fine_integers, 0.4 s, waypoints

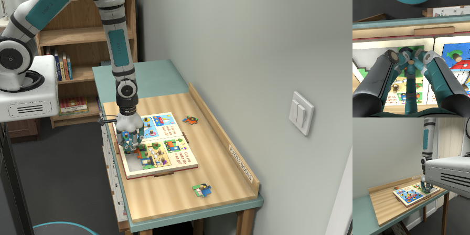R 392 -33 53, 0 0 -100, 84 54 0, 9, tips 0 -12 148, 12 -4 148, 7 11 148, -8 10 148, -12 -4 148. Base. Camera 228 -1215 911, 24 82 -53, 96 -27 1
39226,-3319,5339,15124,27533,-12,930,0,-1202,14770,1159,-375,14798,731,1054,14761,-809,1031,14790,-1215,-396,14777,0,0,0

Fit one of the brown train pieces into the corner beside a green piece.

39224,-3322,5284,14995,27596,-3,1477,0,-1544,14610,1508,-469,14660,944,1411,14637,-1031,1296,14672,-1565,-486,14635,-23,-32,1
